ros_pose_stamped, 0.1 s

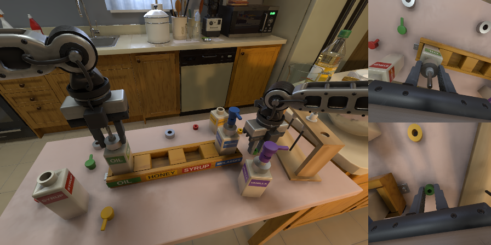R 407 -325 17, 0 0 -100, 0 -100 0, 21. L 416 100 148, 1 0 -100, 6 -100 0, 36. Base. Camera 123 -18 424, 75 -16 -64, -21 -98 0
right_pose: {position: {x: 0.4066, y: -0.3252, z: 0.0173}, orientation: {x: 1.000, y: 0.000, z: -0.001, w: 0.000}}
right_gripper: {position: 0.0210}
left_pose: {position: {x: 0.4160, y: 0.1001, z: 0.1477}, orientation: {x: -0.999, y: -0.032, z: -0.004, w: 0.001}}
left_gripper: {position: 0.0361}
base: {forward: 0.0000, left: 0.0000, turn_left: 0.000}

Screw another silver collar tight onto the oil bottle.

right_pose: {position: {x: 0.4067, y: -0.3251, z: 0.0173}, orientation: {x: 1.000, y: -0.001, z: 0.000, w: 0.000}}
right_gripper: {position: 0.0161}
left_pose: {position: {x: 0.4149, y: 0.0993, z: 0.1457}, orientation: {x: -0.980, y: 0.198, z: 0.000, w: 0.001}}
left_gripper: {position: 0.0301}
